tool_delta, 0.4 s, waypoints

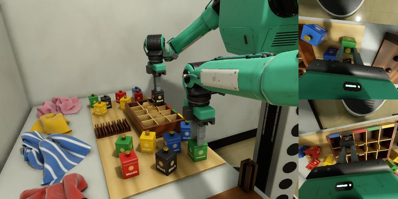R 22 279 883, 0 100 1, 36 0 -93, 15. L 134 344 535, 0 100 0, 27 0 -96, 31. Base. Camera 1187, -2 35 93, 100 6 0

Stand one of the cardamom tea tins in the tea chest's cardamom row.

R500500543500500500485 L500500501501500500469 B500500500
